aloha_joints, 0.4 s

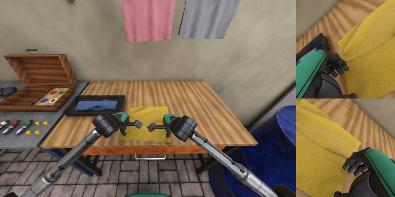R joints 22 34 -42 130 6 -89 51, 424 -98 844, 4 0 -100, 100 1 4, 49, tips 15 15 124, 21 79 125, 4 79 125, -12 79 122, -27 82 109. L joints 17 33 -34 130 8 -88 46, 433 119 846, 3 -1 -100, -100 0 -3, 50, tips 15 -14 124, 21 -79 125, 4 -79 125, -13 -80 122, -27 -82 109. Torso joints 250. Base. Head 0 34. Camera 140 0 1310, 75 0 -66, 0 -100 0
[0.305, 0.572, -0.597, 2.264, 0.135, -1.533, 0.796, 0.52, 0.015, -0.014, 0.124, 0.021, -0.079, 0.125, 0.004, -0.079, 0.125, -0.013, -0.080, 0.122, -0.027, -0.082, 0.109, 0.380, 0.594, -0.728, 2.267, 0.111, -1.554, 0.893, 0.52, 0.015, 0.015, 0.124, 0.021, 0.079, 0.125, 0.004, 0.079, 0.125, -0.012, 0.079, 0.122, -0.027, 0.082, 0.109, 0.250, 0.000, 0.000, 0.000, -0.001, 0.601]

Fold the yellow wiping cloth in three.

[0.265, 0.596, -0.586, 2.327, 0.142, -1.565, 0.808, 0.54, 0.015, -0.014, 0.124, 0.021, -0.080, 0.125, 0.004, -0.081, 0.125, -0.013, -0.080, 0.122, -0.027, -0.082, 0.109, 0.361, 0.593, -0.742, 2.311, 0.103, -1.601, 0.905, 0.54, 0.015, 0.013, 0.124, 0.021, 0.080, 0.125, 0.004, 0.080, 0.125, -0.012, 0.081, 0.122, -0.027, 0.083, 0.109, 0.250, 0.000, 0.000, 0.000, -0.001, 0.601]
